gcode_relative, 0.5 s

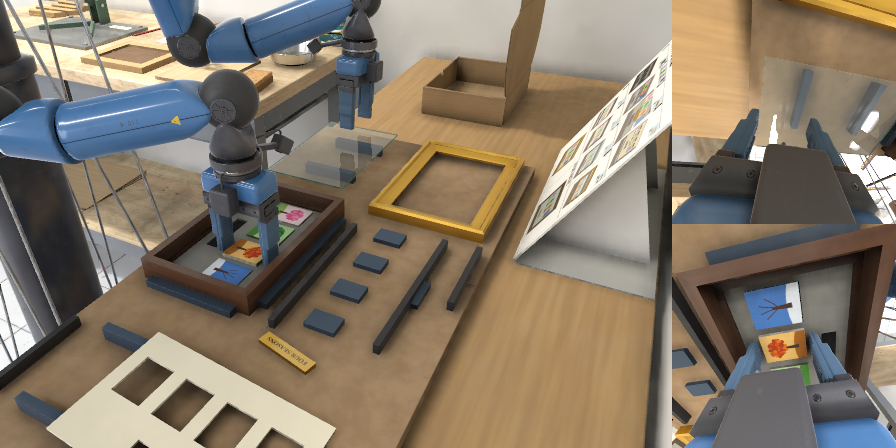R 452 -33 39, 1 0 -100, -100 0 -1, 69. L 421 390 78, 0 -8 -100, 0 -100 8, 69. Base. Camera 886 -563 515, -40 74 -55, 88 47 -2

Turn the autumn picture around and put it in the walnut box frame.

T1 G91 G1 X0.4 Y2.8 Z0.1 A0.2 B2.0 C-0.6 S69.0
